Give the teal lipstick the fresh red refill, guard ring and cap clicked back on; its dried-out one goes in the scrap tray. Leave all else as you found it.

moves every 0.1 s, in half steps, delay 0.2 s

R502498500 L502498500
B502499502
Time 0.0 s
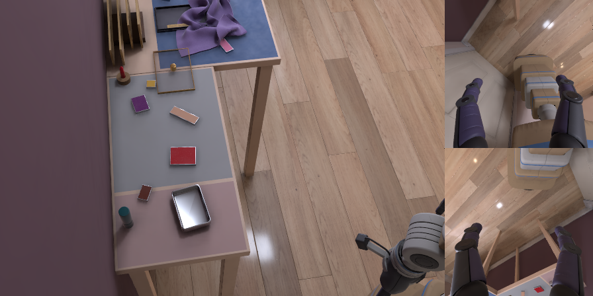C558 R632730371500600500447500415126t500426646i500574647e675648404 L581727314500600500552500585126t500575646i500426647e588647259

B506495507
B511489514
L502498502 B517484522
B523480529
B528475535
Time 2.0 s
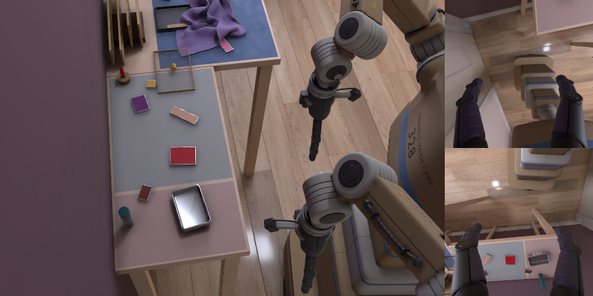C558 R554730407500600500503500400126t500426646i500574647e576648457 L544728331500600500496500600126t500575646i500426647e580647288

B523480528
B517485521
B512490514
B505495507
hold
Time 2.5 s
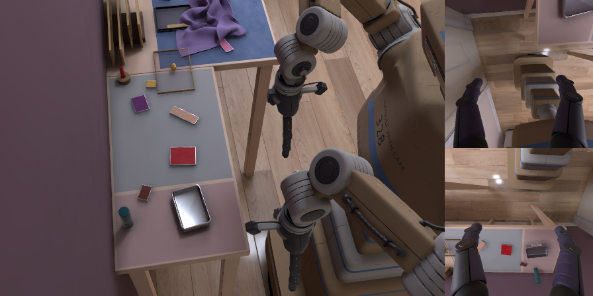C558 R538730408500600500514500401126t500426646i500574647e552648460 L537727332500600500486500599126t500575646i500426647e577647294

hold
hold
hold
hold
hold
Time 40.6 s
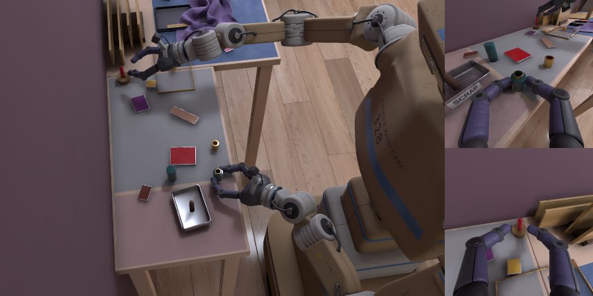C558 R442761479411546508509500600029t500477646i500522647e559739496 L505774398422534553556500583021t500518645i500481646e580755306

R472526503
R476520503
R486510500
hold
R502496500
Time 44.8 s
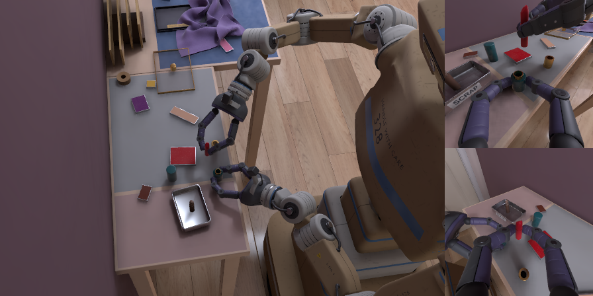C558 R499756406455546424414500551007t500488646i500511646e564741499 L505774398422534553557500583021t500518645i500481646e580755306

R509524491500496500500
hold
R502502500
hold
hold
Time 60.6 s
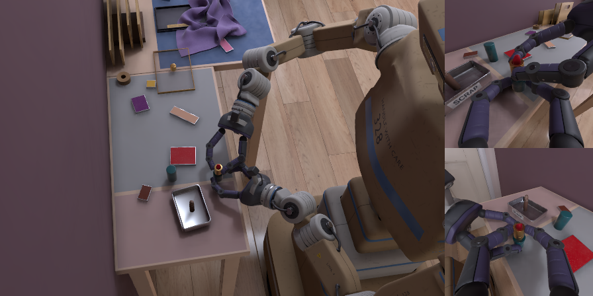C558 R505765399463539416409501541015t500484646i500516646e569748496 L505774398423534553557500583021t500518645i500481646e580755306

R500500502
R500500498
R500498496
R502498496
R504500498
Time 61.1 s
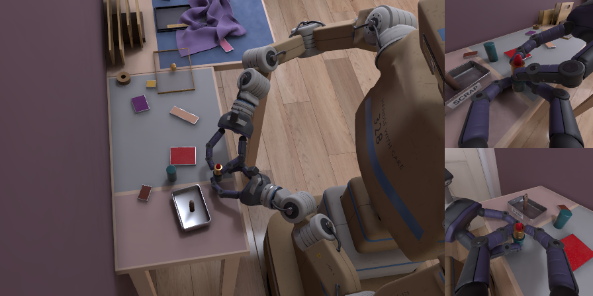C558 R504766400463540416409502541015t500484646i500516646e569748496 L505774398422534553556500583021t500518645i500481646e580755306

hold
hold
Rt500508497i500488495
R502496500t500503499i500496499
Rt500499500i500501500
R502492498t500497500i500503500
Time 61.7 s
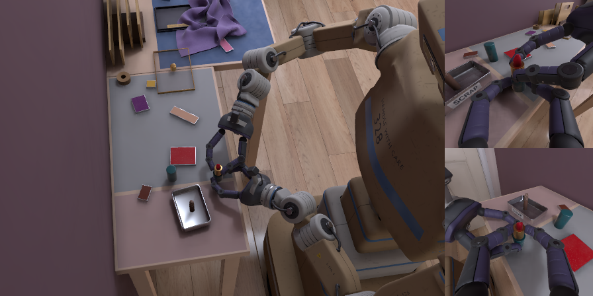C558 R504766399463539416409501541015t500484646i500516646e569748496 L505774398422534553556500583020t500518645i500481646e580755306

R504478498508500499500t500496500i500503500
R506466499514500496500
R504474502
R502488500504500500500i500501500
hold
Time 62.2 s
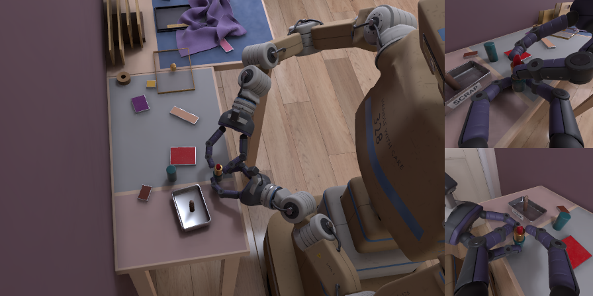C558 R505763400463544418409500541022t500480646i500519647e566746496 L505774398422534553556500583021t500518645i500481646e580755306

hold
Rt500505500i500495500
hold
Rt500505500i500495500
Rt500505500i500495500
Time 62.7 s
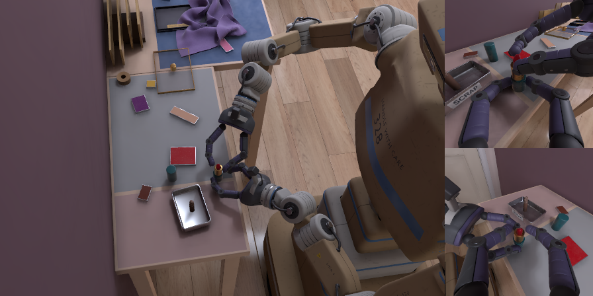C558 R505761400463545419409500541020t500482646i500518647e565745496 L505774398422534553556500583021t500518645i500481646e580755306

Rt500505500i500495500
Rt500505500i500495500
Rt500505500i500494500 Li500515495
Rt500502499i500497498
Rt500504497i500492496
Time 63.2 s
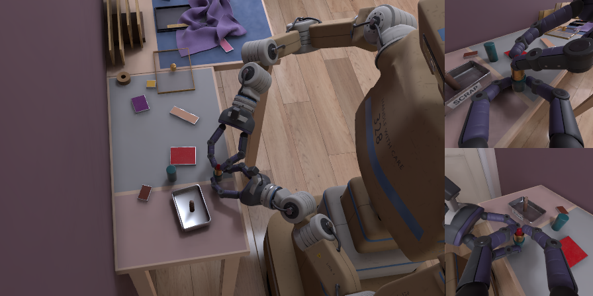C558 R505761400463545419409500541007t500489646i500512647e565745496 L505774398422534553556500583021t500518645i500481646e580755306

Rt500507496i500487494
Rt500509496i500487494
R504506500t500508497i500488495
R504516500
R504522500
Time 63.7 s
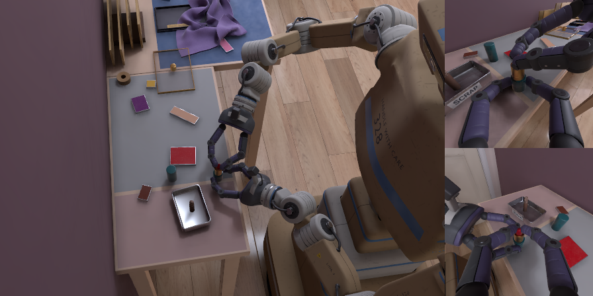C558 R505762400463545419409500541004t500490645i500510646e565745496 L505774398422534553556500583021t500518645i500481646e580755306

R504528500
R506534499
R506540501
R506542501
R506544501
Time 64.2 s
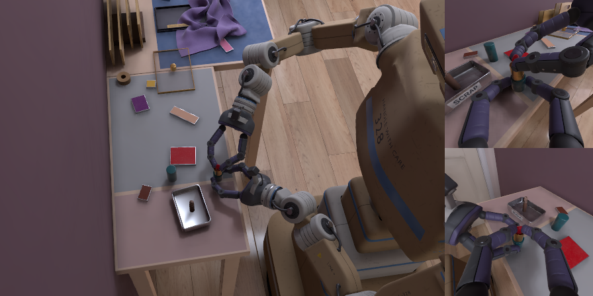C558 R505763400462542418409499541004t500490645i500511646e567746496 L505774398422534553556500583020t500518645i500481646e580755306

hold
R508542501
R508532499
R506520499
R506510499
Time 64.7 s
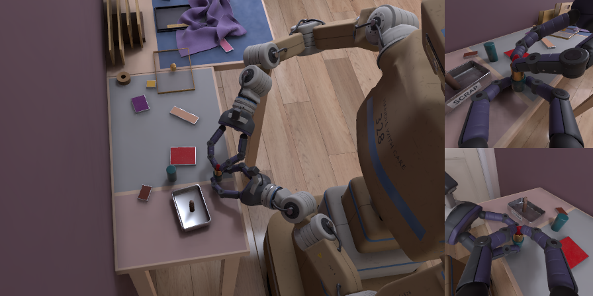C558 R505763400462541417409498541004t500489645i500510645e568747496 L505774398422534553556500583020t500518645i500481646e580755306

R506500497
R506498497
hold
hold
Rt500505498i500491497
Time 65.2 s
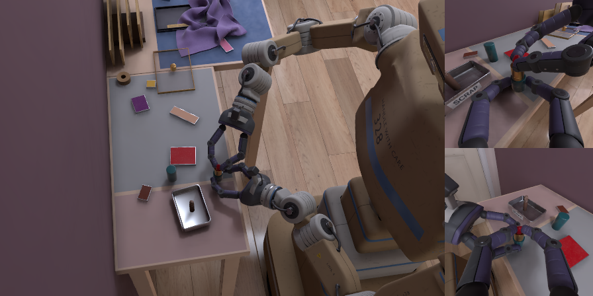C558 R505762400463545419409500541004t500490645i500511646e566745496 L505774398423534553557500582020t500518645i500481646e580755306

R502498498t500502499i500497499
Rt500499500i500501500
R504500498t500497500i500503500
R504512498t500495500i500505500
R502522498t500489500i500510500
R502520500t500490500i500511500
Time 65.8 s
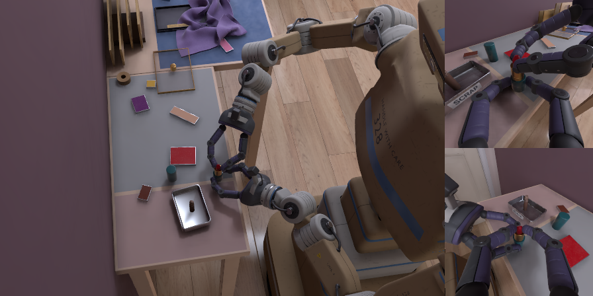C558 R505763400463545419409500541009t500488646i500513646e565745496 L505774398422534553556500583020t500518645i500481646e580755306

Rt500492500i500509500
Rt500498500i500503500
Ri500499500
Ri500497500
Rt500504500i500496500
Rt500504500i500496500
Rt500504500
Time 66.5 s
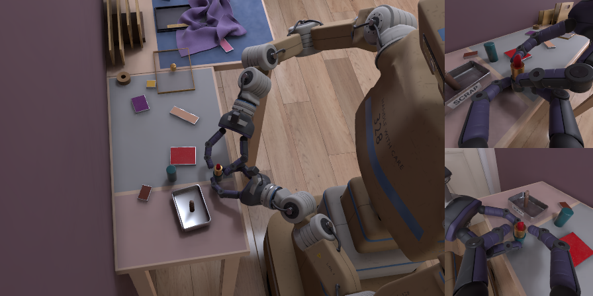C558 R505766400463545419409500541029t500477646i500523646e567747496 L505774398422534553556500583020t500518645i500481646e580755306

Rt500504500i500496500
Rt500504500
Rt500504500i500496500
Rt500504500i500501500
Rt500501499i500497499
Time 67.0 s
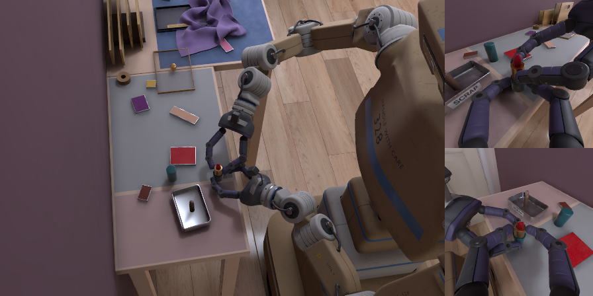C558 R505766400463545419409500541019t500483646i500519646e567747496 L505774398422534553556500583020t500518645i500481646e580755306

Rt500506497i500488496
Rt500511495i500480492
R502496498t500514494i500478491
hold
R502494498
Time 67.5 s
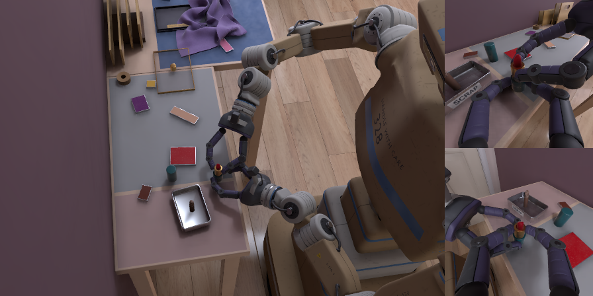C558 R505766400463545419409500541015t500485645i500517646e567747496 L505774398422534553557500582020t500518645i500481646e580755306

R502492500
R502492500
hold
R502492498
hold
hold
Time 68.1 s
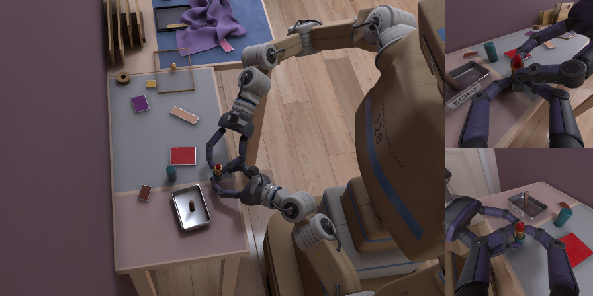C558 R505766400463546419409500541014t500486645i500517646e566746496 L505774398422534553557500582020t500518645i500481646e580755306

hold
R502496500t500508497i500487495
R502498500t500501499i500498499
Rt500498500i500502500
R504494500t500496500i500504500
R504474503t500491500i500508500
R505454505t500489500i500510500
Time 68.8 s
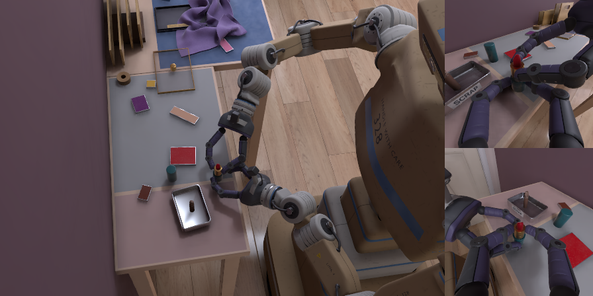C558 R505765400463545419409500541017t500484645i500518646e567746496 L505774398422534553556500583020t500518645i500481646e580755306

R493446509i500507500
R477454509
R447474510
R419490512t500500501
R405510513
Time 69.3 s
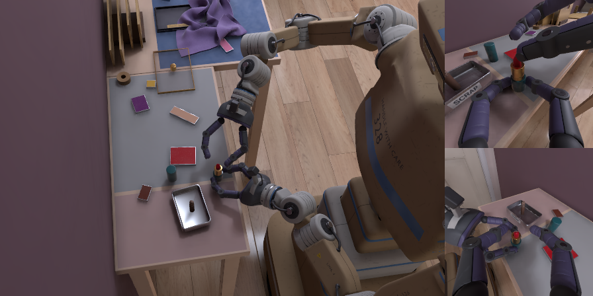C558 R503756402463545419409500541038t500472645i500527646e562742497 L505774398422534553556500583020t500518645i500481646e580755306

R409524513
R431530510
R457530507
R478520505
hold
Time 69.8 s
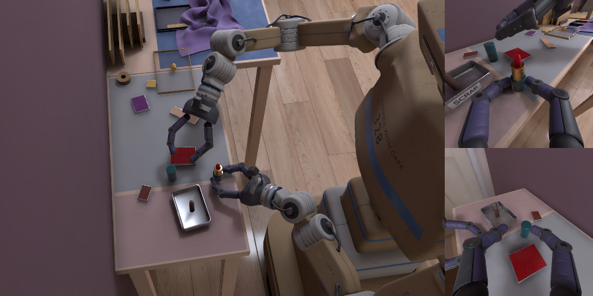C558 R481759405464545418409501541039t500472646i500528646e552737489 L505774398422534553556500583020t500518645i500481646e580755306

hold
R504496498
hold
hold
hold
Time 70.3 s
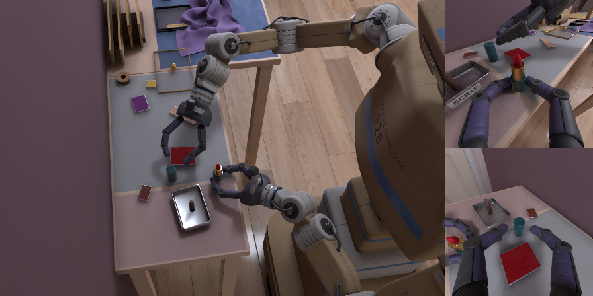C558 R478762406463545419409500541039t500472646i500528646e551737488 L505774398422534553556500583020t500518645i500481646e580755306

R496512484
R488526469
R486530463
R488524469
R496514482
hold
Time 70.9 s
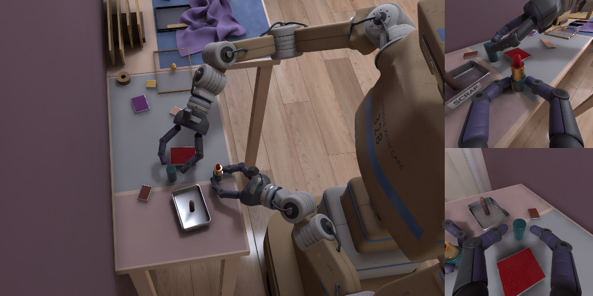C558 R475767401463545419409500541039t500472646i500528646e549738483 L505774398422534553556500583020t500518645i500481646e580755306

hold
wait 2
Rt500506500i500496501
hold
R502498500t500506499i500496500
Rt500506500i500494500
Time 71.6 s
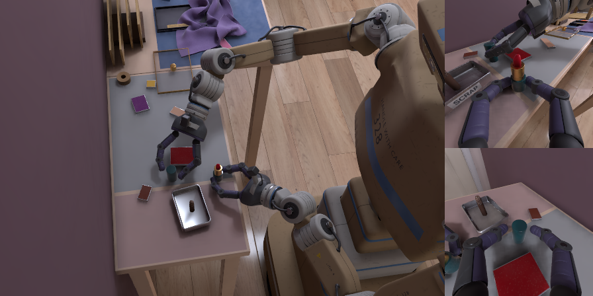C558 R475769399463545419409500541037t500474646i500527646e549739481 L505774398422534553556500583020t500518645i500481646e580755306

Rt500505500i500494500
Rt500505500
Rt500501500i500498500
Rt500505498i500491497
Rt500510496i500484494
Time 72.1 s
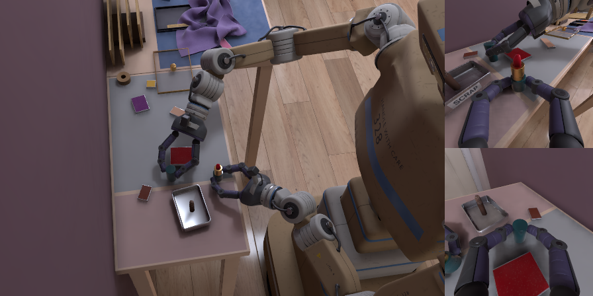C558 R475769399463545419409500541023t500482646i500521647e549739481 L505774398422534553557500583020t500518645i500481646e580755306

Rt500514494i500480491
R502482500i500481492
R502458500i500481493
R504436498
R504420498
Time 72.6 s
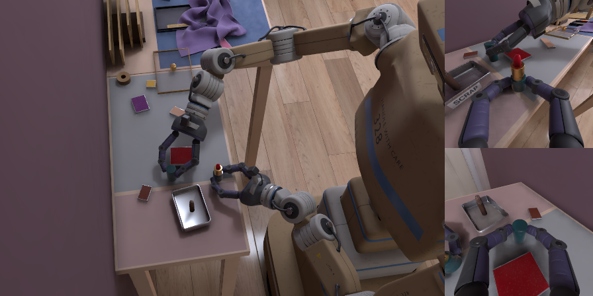C558 R475768399463545419409500541020t500483646i500519646e549739481 L505774398422534553557500583020t500518645i500481646e580755306

R514418498
R532424500e494476521
R560448499
R587470500
R601488500
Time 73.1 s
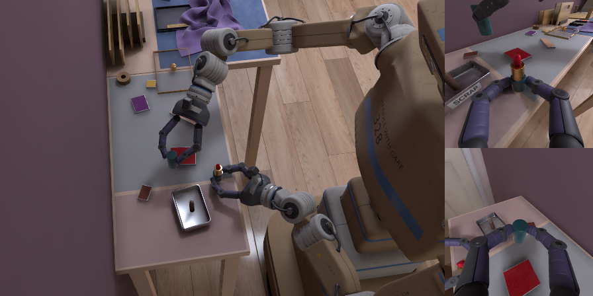C558 R477750399463545419409500542020t500483646i500519646e546733484 L505774398423534553557500582020t500518645i500481646e580755306

R603496500
R587506500
R562518499
R532528498
R514534498
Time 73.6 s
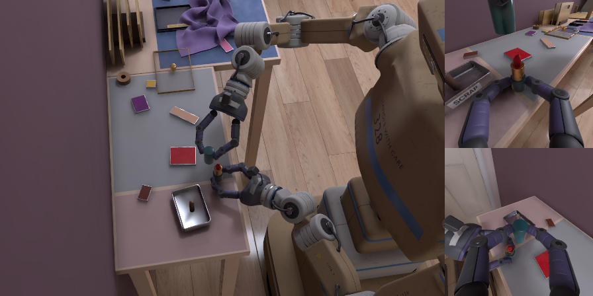C558 R501747400462545419409500542020t500483646i500519646e556738494 L505774398422534553557500582020t500518645i500481646e580755306

R506528499
hold
hold
hold
hold
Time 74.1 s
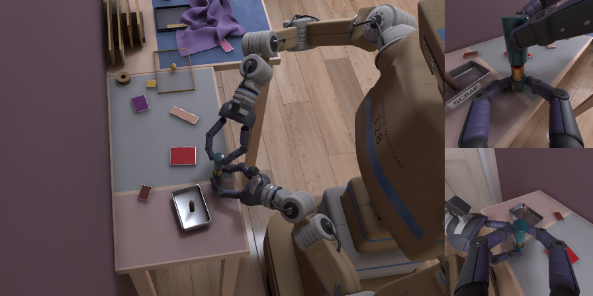C558 R505754400463545419409500541020t500483646i500519646e562742496 L505774398422534553557500583020t500518645i500481646e580755306

hold
hold
R502498498
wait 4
R502500498
R500504498
R502508498
R502508498
R502508498
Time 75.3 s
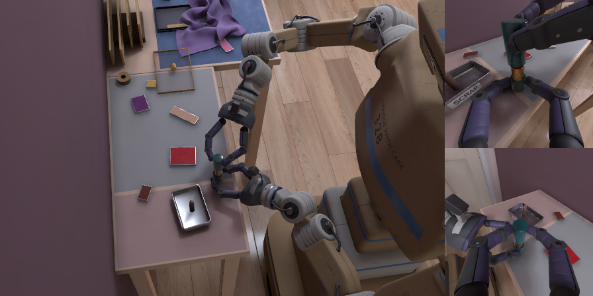C558 R504755399463545419409500541020t500483646i500519646e562743495 L505774398422534553556500583020t500518645i500481646e580755306

R502506498
R504508500
R502508500
R502508500
R502506498
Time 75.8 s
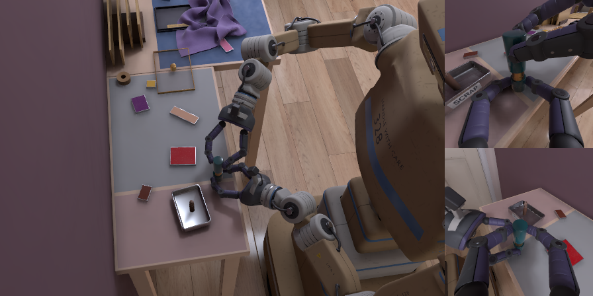C558 R505758399463545419409500541020t500483646i500519646e563744495 L505774398422534553556500583020t500518645i500481646e580755306

R502506498
R502508500
R504508500
R502506498
R502506498
